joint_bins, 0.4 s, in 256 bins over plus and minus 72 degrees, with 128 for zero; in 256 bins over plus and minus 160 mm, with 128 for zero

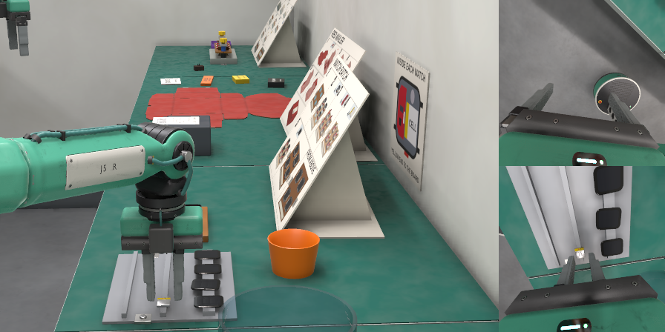R joints 76 96 -84 122 87 -82 -39, 390 -502 38, 0 0 -100, 91 -42 0, 27. L joints 7 100 10 107 105 -103 19, 429 544 242, 0 0 -100, 0 -100 0, 110. Torso joints 527. Base. Camera 20 -1450 537, 45 84 -30, 88 -47 0

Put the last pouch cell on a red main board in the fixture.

127 127 127 129 127 131 129 63 128 128 128 128 128 128 128 255 128 128 128 128
